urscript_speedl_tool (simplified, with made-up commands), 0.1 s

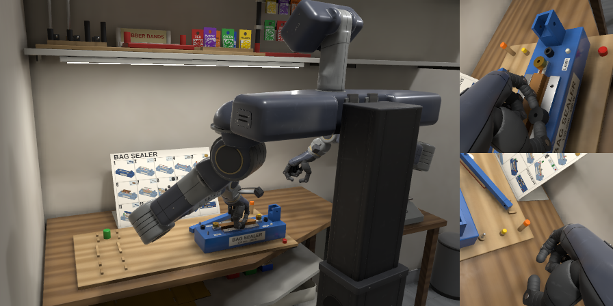R 279 478 1427, -1 100 0, -89 -1 46, 10, tips 17 30 107, 18 65 108, 7 44 74, -10 40 66, -22 39 60. L 54 576 1224, 0 100 0, -36 0 -93, 8, tips 19 -30 106, 21 -63 108, 7 -43 71, -10 -40 63, -21 -39 57. Base. Camera 657, 1 25 97, 100 -3 0

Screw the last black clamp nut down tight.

right: speedl(in_tool([0.000, 0.000, 0.000, 0.00, 0.00, 0.00]), a=5)
right: rq_move(228)
right: set_thumb([0.000, 0.000, 0.000])
right: set_index([0.000, 0.000, 0.000])
right: set_middle([0.000, 0.000, 0.000])
right: set_ring([0.000, 0.000, 0.000])
right: set_little([0.000, 0.000, 0.000])
left: speedl(in_tool([0.003, 0.002, -0.003, -0.01, 0.01, 0.59]), a=5)
left: rq_move(255)
left: set_thumb([0.000, 0.000, 0.000])
left: set_index([0.000, 0.000, 0.000])
left: set_middle([0.000, 0.000, 0.000])
left: set_ring([0.001, 0.001, -0.015])
left: set_little([0.000, 0.000, 0.000])
set_base([0.000, 0.000, 0.00])
